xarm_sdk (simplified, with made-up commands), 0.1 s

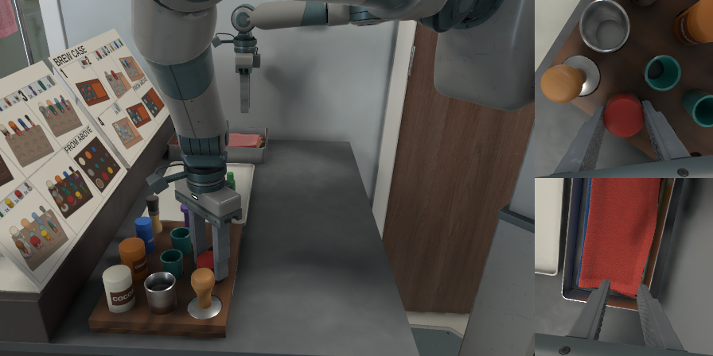R 732 103 143, 0 0 -100, 75 -66 0, 39. L 243 554 58, 0 0 -100, 100 7 0, 51. Base. Camera -319 894 571, 68 -57 -46, -64 -77 1
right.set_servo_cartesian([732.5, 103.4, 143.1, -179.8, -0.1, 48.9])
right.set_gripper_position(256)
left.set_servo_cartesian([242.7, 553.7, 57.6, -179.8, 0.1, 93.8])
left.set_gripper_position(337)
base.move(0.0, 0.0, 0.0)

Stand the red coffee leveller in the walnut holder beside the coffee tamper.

right.set_servo_cartesian([732.4, 103.3, 143.2, -179.8, -0.2, 48.9])
left.set_servo_cartesian([242.1, 552.9, 52.5, -179.8, 0.0, 93.8])
left.set_gripper_position(305)
base.move(0.2, 0.0, 0.0)
